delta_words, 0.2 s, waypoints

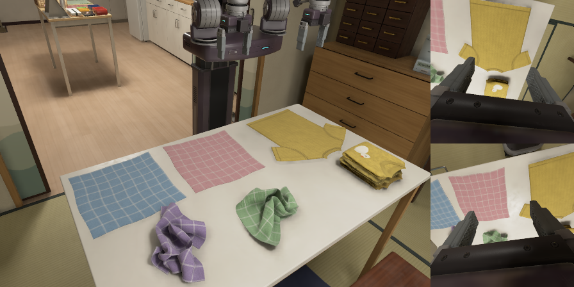R 75 296 1007, 0 100 0, 84 0 54, 94. L 363 283 1100, 0 100 0, 84 0 54, 94. Base. Camera 1420, 2 56 83, 100 -4 0

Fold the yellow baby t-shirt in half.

R left 1 away 1 tipaway 0 L left 1 up 1 away 1 tipaway 0
